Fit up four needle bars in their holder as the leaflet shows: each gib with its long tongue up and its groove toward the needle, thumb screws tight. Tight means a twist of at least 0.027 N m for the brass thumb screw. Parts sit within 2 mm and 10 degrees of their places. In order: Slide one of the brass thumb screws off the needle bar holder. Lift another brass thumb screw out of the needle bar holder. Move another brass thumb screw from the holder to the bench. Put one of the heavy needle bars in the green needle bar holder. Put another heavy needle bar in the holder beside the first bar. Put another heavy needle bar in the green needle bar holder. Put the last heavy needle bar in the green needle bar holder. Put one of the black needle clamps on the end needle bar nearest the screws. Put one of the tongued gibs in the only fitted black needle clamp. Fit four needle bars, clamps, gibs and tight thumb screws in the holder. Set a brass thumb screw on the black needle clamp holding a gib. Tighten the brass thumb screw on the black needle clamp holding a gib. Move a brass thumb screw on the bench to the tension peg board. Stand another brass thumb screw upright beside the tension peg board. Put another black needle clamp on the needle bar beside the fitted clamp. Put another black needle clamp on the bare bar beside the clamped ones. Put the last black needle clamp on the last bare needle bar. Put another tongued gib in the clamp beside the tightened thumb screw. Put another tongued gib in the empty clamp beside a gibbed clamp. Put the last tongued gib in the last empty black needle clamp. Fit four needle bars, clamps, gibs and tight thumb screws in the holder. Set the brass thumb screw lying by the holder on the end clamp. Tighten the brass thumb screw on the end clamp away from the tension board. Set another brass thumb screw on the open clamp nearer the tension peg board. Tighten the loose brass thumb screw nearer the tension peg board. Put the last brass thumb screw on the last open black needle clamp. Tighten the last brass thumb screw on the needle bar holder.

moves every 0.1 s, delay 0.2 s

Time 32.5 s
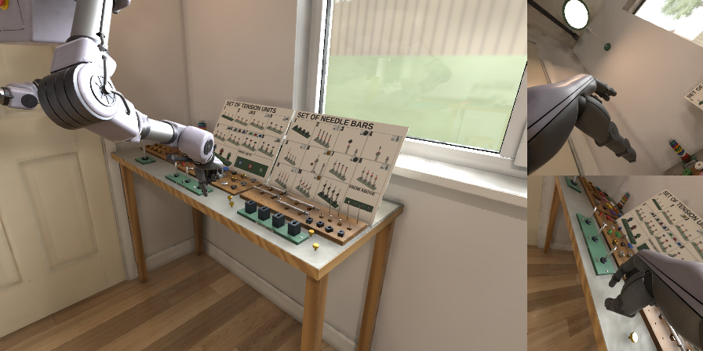C521 R462596476504600508502491600010t515528624i522565626m505543575r489540566l473537560e427515383 L337524553553537576467592478096t515512623i526395624m505394625r484394622l460398603e269506444

R551493484500500496500
R554496481501502495500
R558499478502504493500
R566500471502503492500 L500500500
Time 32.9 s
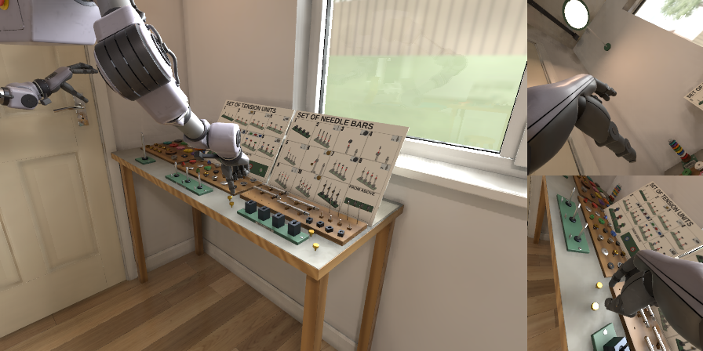C521 R484592470510599508501492600010t515528624i522565626m505543575r489540566l473537560e453502381 L337524553553537576467592478096t515512623i526395624m505394625r484394622l460398603e269506444

R568499466502501492500
R555497469501499495500e517488507
R537498473499498498500
R525500475498497501500
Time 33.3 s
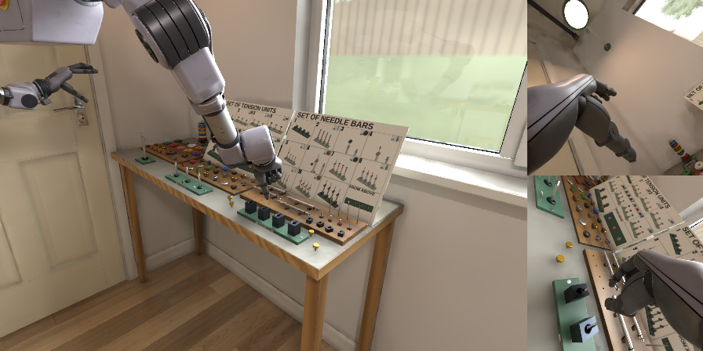C521 R511591458520597511503489599010t515528624i522565626m505543575r489540566l473537560e468490383 L338524553553537576467592478096t515512623i526395624m505394625r484394622l460398603e269506444

R531501470499498499500
R539503461499498496500
R536507456500499495500
R528511456500500496500
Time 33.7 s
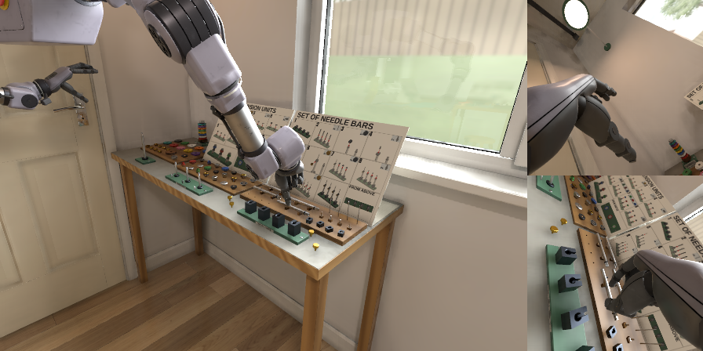C521 R524591446520597509499490600010t515528624i522565626m505543575r489540566l473537560e472487385 L337524553553537576467592478096t515512623i526395624m505394625r484394622l460398603e269506444

R519514461500501497500
R511514471500500498500
R505512483
R502509492
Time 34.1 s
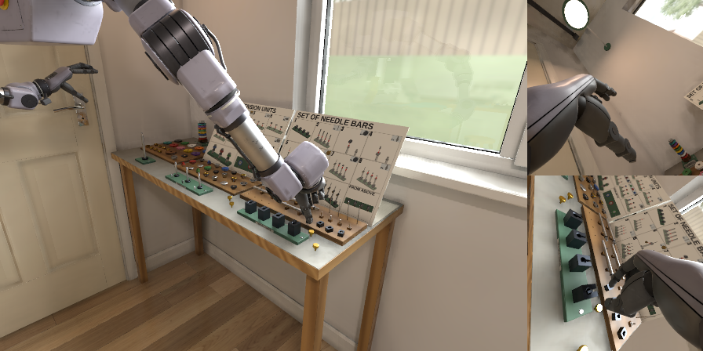C521 R534595429525596510498490600010t515528624i522565626m505543575r489540566l473537560e469496388 L337524553553537576467592478096t515512623i526395624m505394625r484394622l460398603e269506443

R501505498
hold
hold
hold
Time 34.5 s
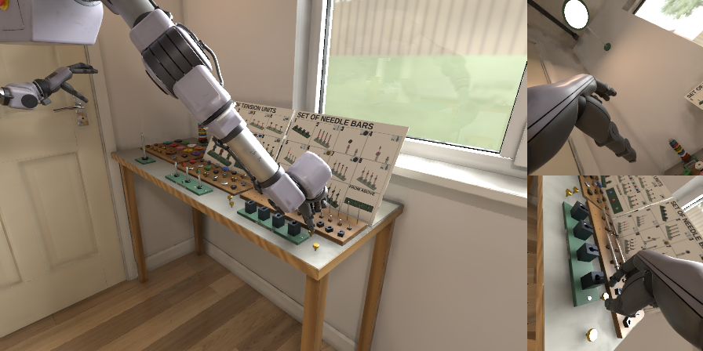C521 R535598425526596510498490599010t515528624i522565626m505543575r489540566l473537560e467502391 L337524553553537576467592478096t515512623i526395624m505394625r484394622l460398603e269506443

R501502500
R502505500
R503508500
R503509500
R502508501
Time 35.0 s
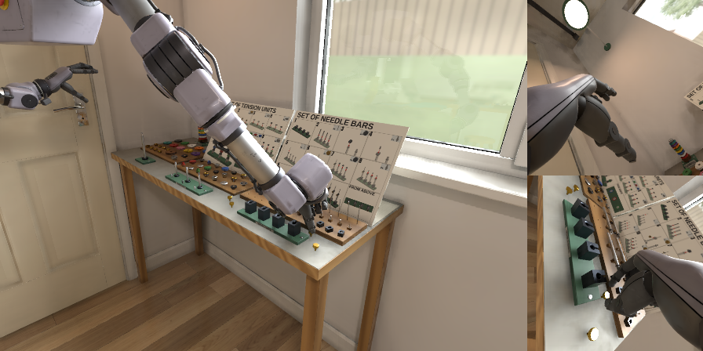C521 R536599425526596510498490600010t515528624i522565626m505543575r489540566l473537560e467503392 L337524553553537576467592478096t515512623i526395624m505394625r484394622l460398603e269506443

R502507501
R502505501
R501504500
R500502500
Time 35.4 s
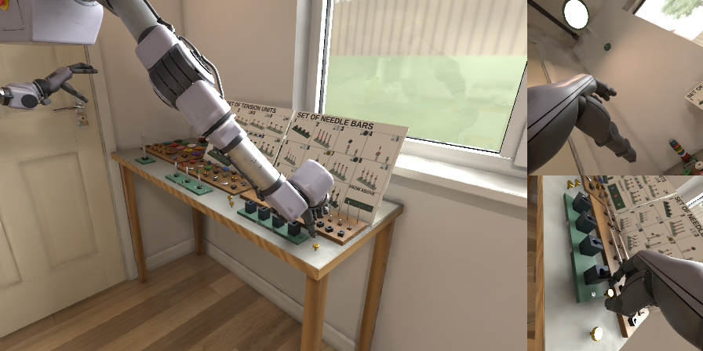C521 R537603426526596510498490600010t515528624i522565626m505543575r489540566l473537560e467508397 L337524553553537576467592478096t515512623i526395624m505394625r484394622l460398603e269506443

hold
hold
Rt500504500i499496500
Rt500505500i499494500
Rt500505500
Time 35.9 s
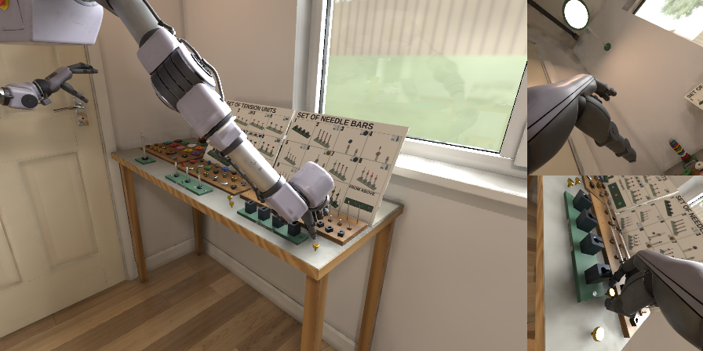C521 R537603426526596510498490600010t515528624i522565626m505543575r489540566l473537560e467510399 L337524553553537576467592478096t515512623i526395624m505394625r484394622l460398603e269506443

Ri500496498m500500499l500500499
Rt501504499i500495498m500500497r500500498l500500498
Rt501505499r500500497l500500497
Rm500500497
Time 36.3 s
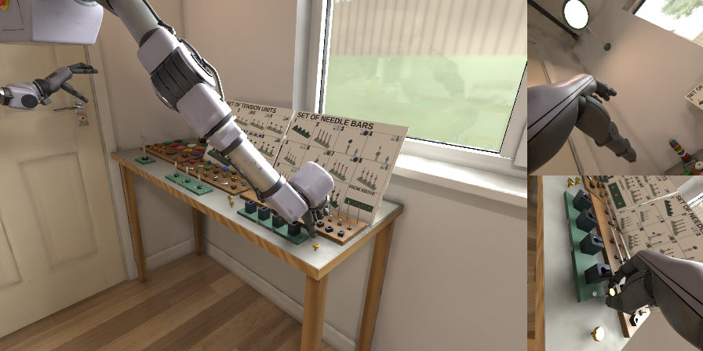C521 R537603426526596510498490600004t515532625i522559625m505543574r489540566l473537559e467510399 L337524553553537576467592478096t515512623i526395624m505394625r484394622l460398603e269506443

Rm500500497r500500497l500501498
Rr500501498
Rm500500498r500501498l500501498
hold
R500499500
R500497500
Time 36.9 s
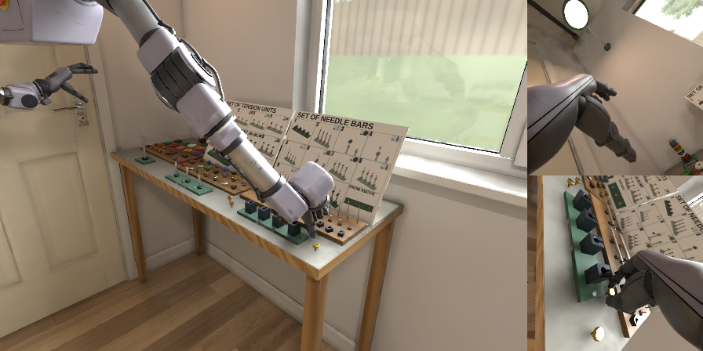C521 R537603426526596510498490600003t515533624i522559625m505543569r489541561l473538555e467510399 L337524553553537576467592478096t515512623i526395624m505394625r484394622l460398603e269506443

R500495500
R500493500
R500493499
R500494500
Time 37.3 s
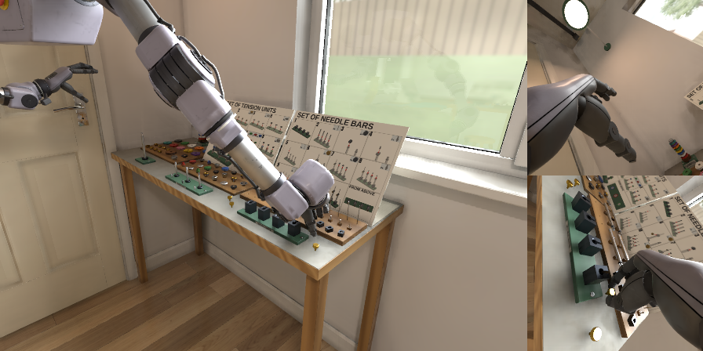C521 R537602426526596510498490600003t515533624i522559625m505543568r488541561l473538555e467508397 L337524553553537576467592478096t515512623i526395624m505394625r484394622l460398603e269506443

R500496500
R500498500
hold
hold
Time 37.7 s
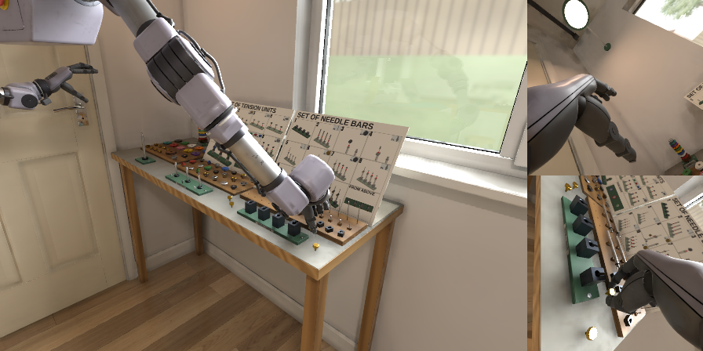C521 R537600425526596510498491600003t515533624i522559625m505543568r488541561l473538555e467505394 L337524553553537576467592478096t515512623i526395624m505394625r484394622l460398603e269506443

hold
R500492500
R500483500
R501474499
R501470500
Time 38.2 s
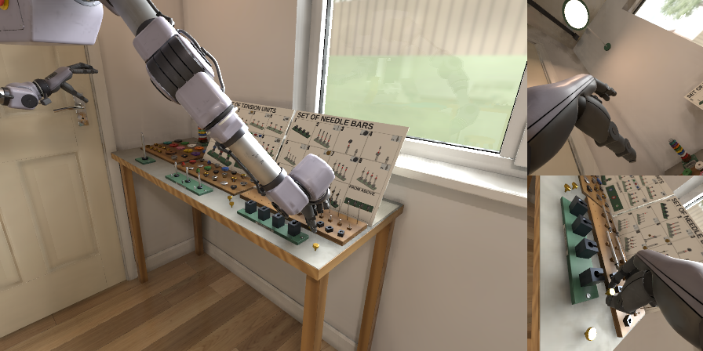C521 R537599426526596510498490600003t515533624i522559625m505543568r488541561l473538555e467504393 L337524553553537576467592478096t515512623i526395624m505394625r484394622l460398603e269506443

R500473500
R499480500
R499490500
hold
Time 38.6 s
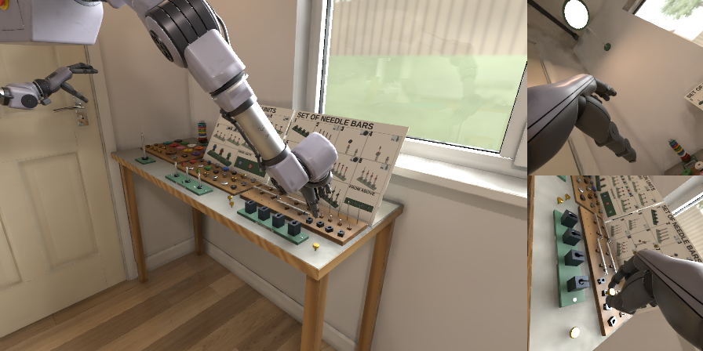C521 R537587425526596510498491600003t515533624i522559625m505543568r488541561l473538555e473486386 L337524553553537576467592478096t515512623i526395624m505394625r484394622l460398603e269506444

hold
B500501500
R500499500 B495508501
B486520504
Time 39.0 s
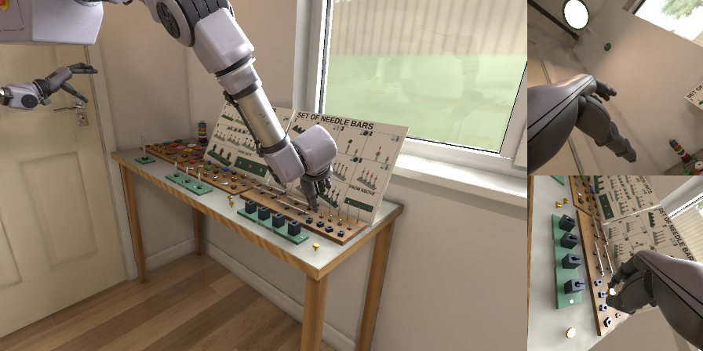C521 R537585426526596510498491600003t515533624i522559625m505543568r488541561l473538555e476481386 L337524553553537576467592478096t515512623i526395624m505394625r484394622l460398603e269506443

B479530507
B477532507
B484524505
hold
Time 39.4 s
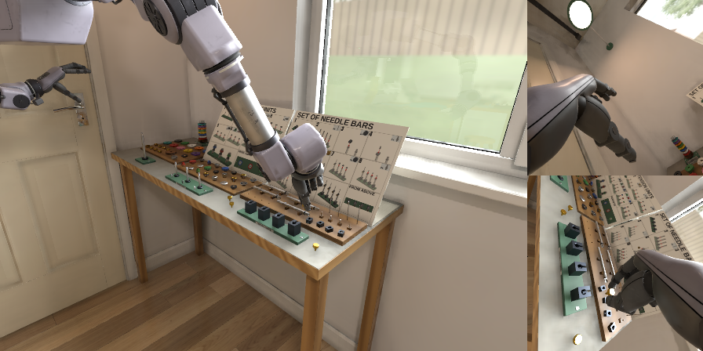C521 R529584426526596510497490599003t515533624i522559625m505543568r488541561l473538555e468480386 L328524552552537577467592478096t515512623i526395624m505394625r484394622l460398603e261506441

hold
hold
hold
hold
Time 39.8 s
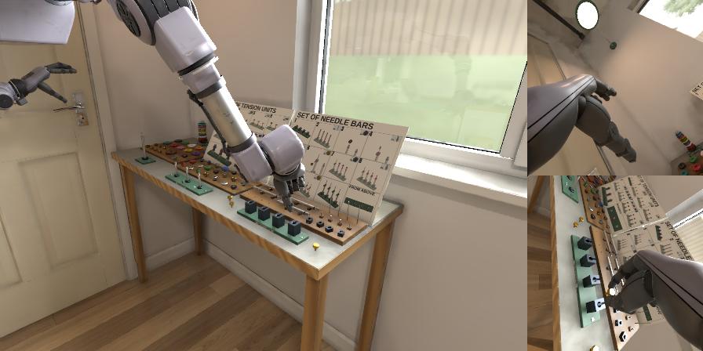C521 R522585427526596510496490599003t515533624i522559625m505543568r488541561l473538555e461480386 L320524550552537577467592478096t515512623i526395624m505394625r484394622l460398603e254506439

hold
R493502501499499501500
R484504503499498503500
R472507506498496505500
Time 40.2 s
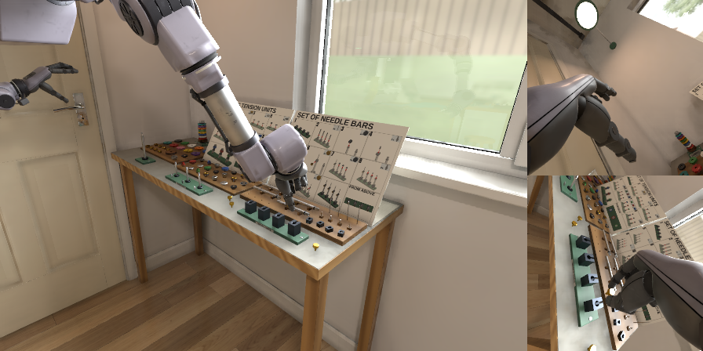C521 R522585427526596510496490599003t515533624i522559625m505543568r488541561l473538555e462480386 L320524550552537577467592478096t515512623i526395624m505394625r484394622l460398603e254506439

R460510509497495507500
R449512514497495508500
R445512519499496508500
R445510526501498507500
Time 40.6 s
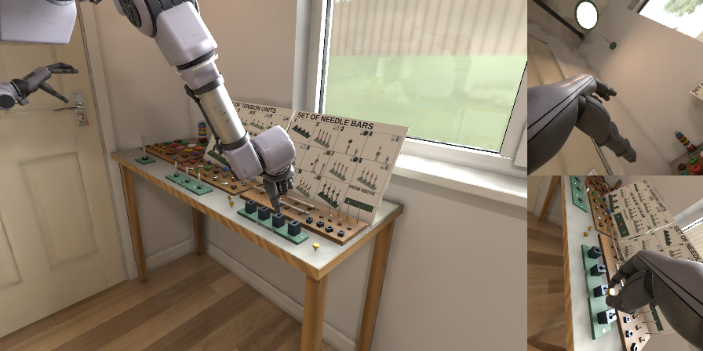C521 R511588429519598509492493599003t515533624i522559625m505543568r488541561l473538555e462477385 L320524550552537577467592478096t515512623i526395624m505394625r484394622l460398603e254506439

R449508532504501506500
R455506537506504504500
R458505540507507502500
R464508539506511500500
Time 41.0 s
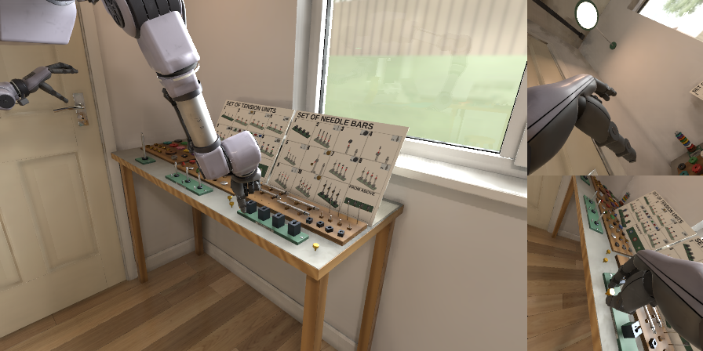C521 R489592440509599510490491599003t515533624i522559625m505543568r488541561l473538555e457480381 L320524550552537577467592478096t515512623i526395624m505394625r484394622l460398603e254506439

R470512537503515498500
R471514545502521496500
R471511555502525495500
R475503560503527495500
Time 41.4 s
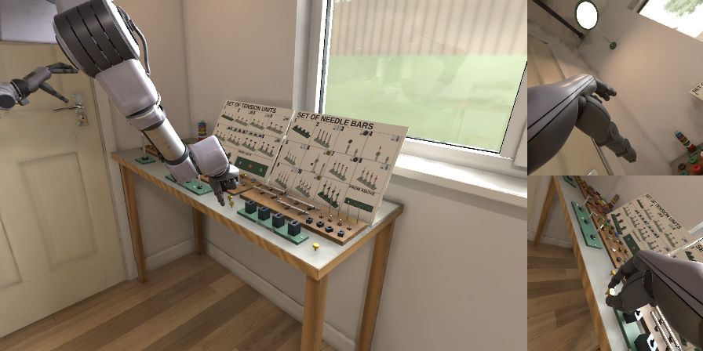C521 R474596456512598516505483598003t515533624i522559625m505543568r488541561l473538555e439496376 L320524550552537577467592478096t515512623i526395624m505394625r484394622l460398603e254506439

R483496553502525496500
R494499531498519495500
R502506510494512495500
R506510497494506496500
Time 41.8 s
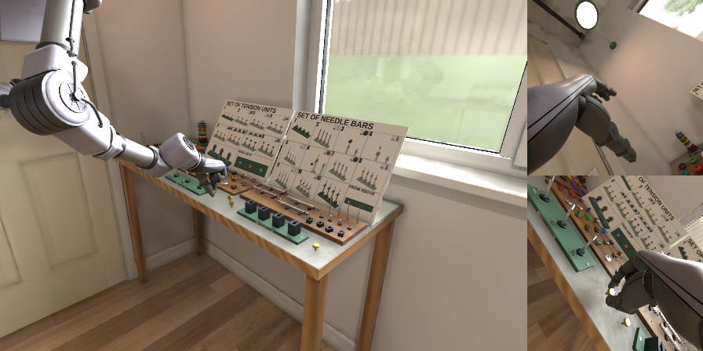C521 R465598479523596512539479590003t515533624i522559625m505543568r488541561l473538555e410521388 L320524550551537577467592478096t515512623i526395624m505394625r484394622l460398603e254506439

R505508496
R502504497499500499500
R501501499
hold
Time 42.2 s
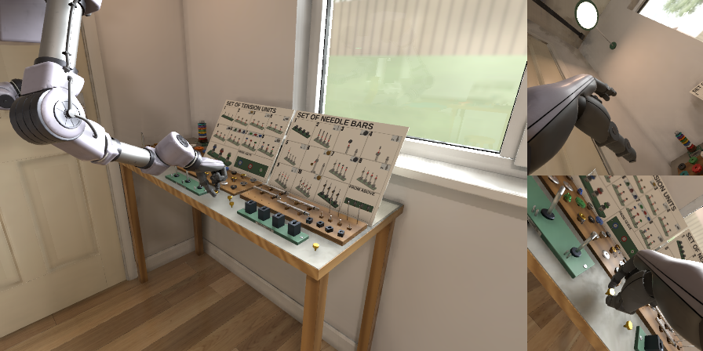C521 R466601481529596503548483586003t515533624i522559625m505543568r488541561l473538555e404526394 L320524550552537577467592478096t515512623i526395624m505394625r484394622l460398603e254506439

hold
hold
R500501500499500500500t500504499i500497500
R500503500498500500500t500503499l500500501
R500504501497500499500m500500501r500500501
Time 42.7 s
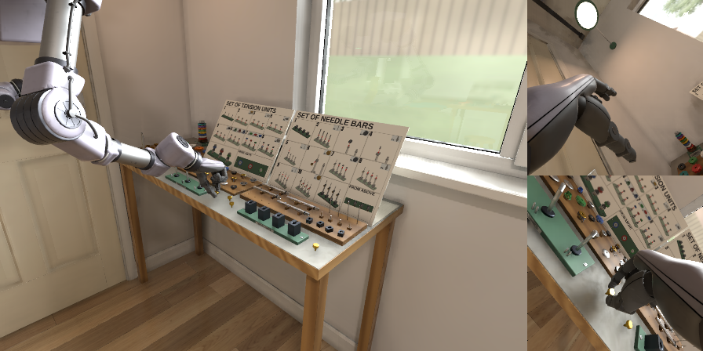C521 R466601480530595502548483586003t515533624i522559625m505543568r488541561l473538555e404526394 L320524550552537577467592478096t515512623i526395624m505394625r484394622l460398603e254506439

R500505501496500499500t501502499i500497499
R499504501t501501500i500498499m500500502r500500502l500500501
R500503500m500500502
R500502499r500499502l500499502
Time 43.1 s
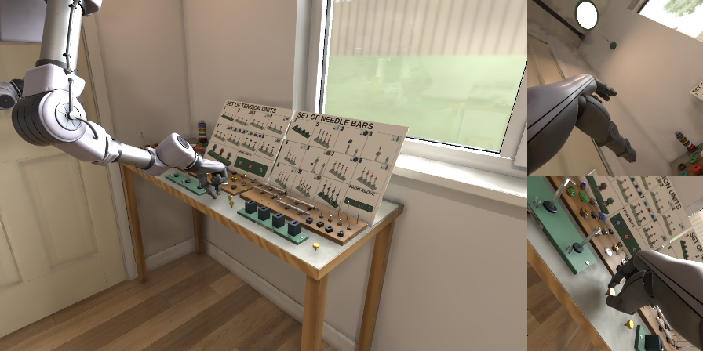C521 R466602480530595499548486587003t514533624i522559626m505543569r489541561l473538556e403527396 L320524550552537577467592478096t515512623i526395624m505394625r484394622l460398603e254506439

R500502500m500500501
R500501500
hold
hold
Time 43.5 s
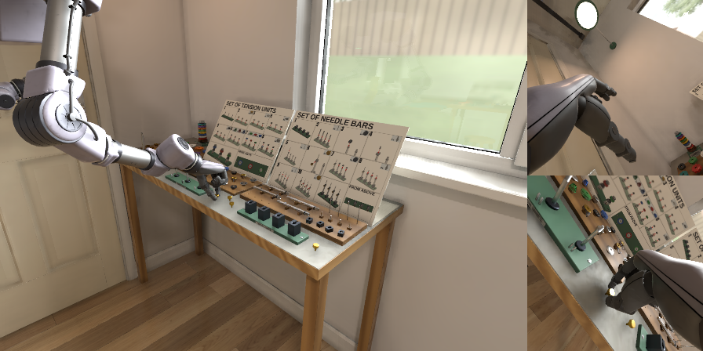C521 R466603480531595498548487587004t515533625i522559626m505543571r489540563l473538557e403528397 L320524550552537577467592478096t515512623i526395624m505394625r484394622l460398603e254506439

hold
Ri500499500
Rt500501500
Rt500499500i500501500
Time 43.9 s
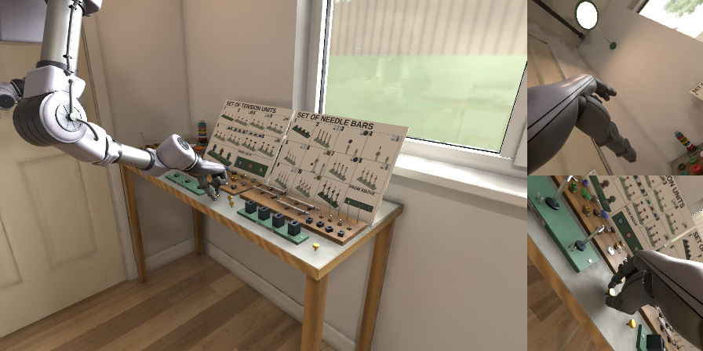C521 R466604480531595498548487587004t515533625i522559626m505543571r489540564l473537558e403528397 L320524550552537577467592478096t515512623i526395624m505394625r484394622l460398603e254506439

hold
Rt500498500i500501500
Ri500501500
Rt500497500i500503500
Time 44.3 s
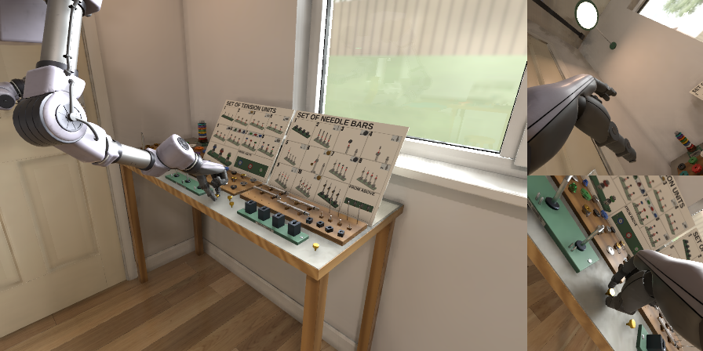C521 R466604480531595498548487587005t515532625i522560626m505543571r489540564l473537558e403528397 L320524550552537577467592478096t515512623i526395624m505394625r484394622l460398603e254506439

Rt500498500m500500502r500500501l500500501
Rr500500502
Rm500500502l500500501
Rl500500501
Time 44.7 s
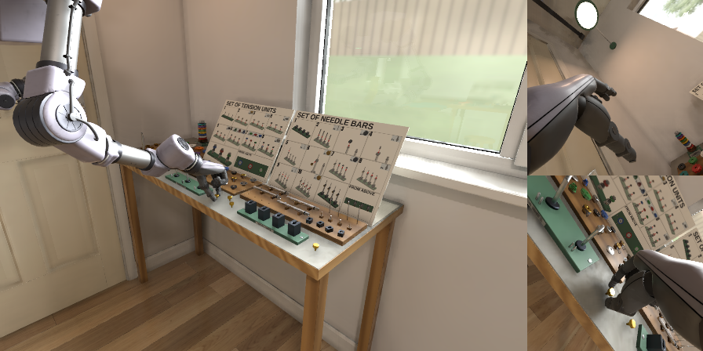C521 R466604480531595498548487587009t515529625i522563626m505543572r489540564l473537558e403528397 L320524550552537577467592478096t515512623i526395624m505394625r484394622l460398603e254506439

hold
Rm500500501
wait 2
R500499500
R500497500
R499494500
R499492500
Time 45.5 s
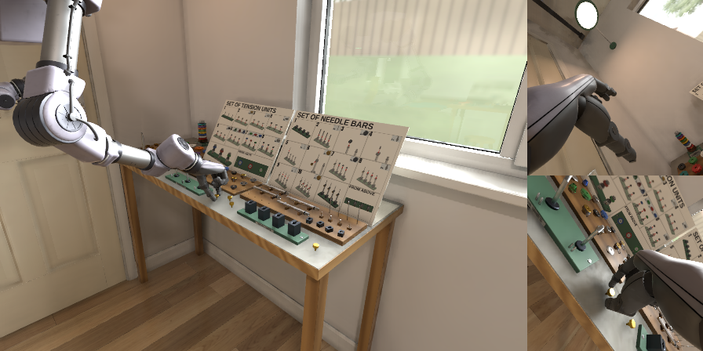C521 R466603480531595498548487587009t515529625i522563626m505543574r489540566l473537559e403528397 L320524550552537577467592478096t515512623i526395624m505394625r484394622l460398603e254506439

R499491500
R499490500499500500500
R499489500
R499491500
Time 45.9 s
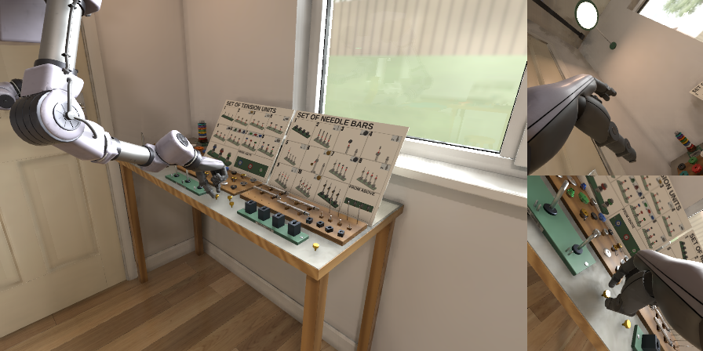C521 R466600480531595498548487587009t515529625i522563626m505543574r489540566l473537559e403527396 L320524550552537577467592478096t515512623i526395624m505394625r484394622l460398603e254506439

R500494500
R500496500
R500498500
hold
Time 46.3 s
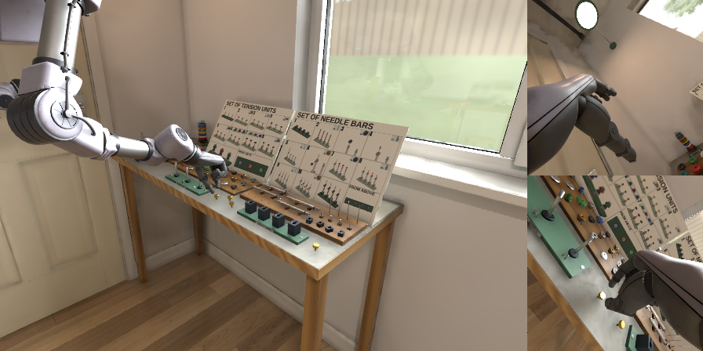C521 R466596480531595497548487587009t515529625i522563626m505543574r489540566l473537559e403526394 L320524550552537577467592478096t515512623i526395624m505394625r484394622l460398603e254506439

hold
Rt500499500i500502500
Rt500491501i501513502m500501511
Rt500476502i503527502m500510532
Rt501469500i503532499m500539546
Rt501471498i503528497m500559537
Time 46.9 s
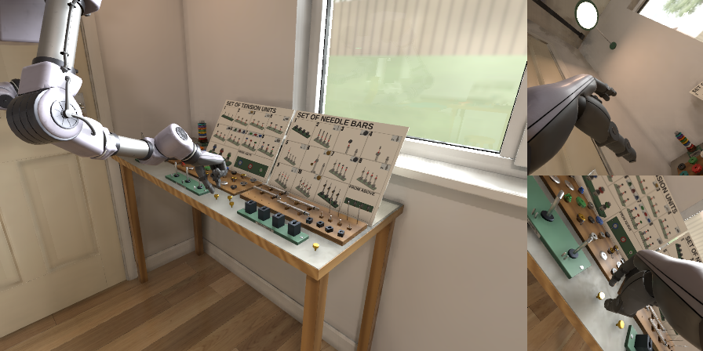C521 R466596480531595497548487587018t515524625i523572627m505543581r489540566l473537559e403526394 L320524550552537577467592478096t515512623i526395624m505394625r484394622l460398603e254506439

Rt500480496m500544518
Ri501508498m500525501
Rm500511499
hold
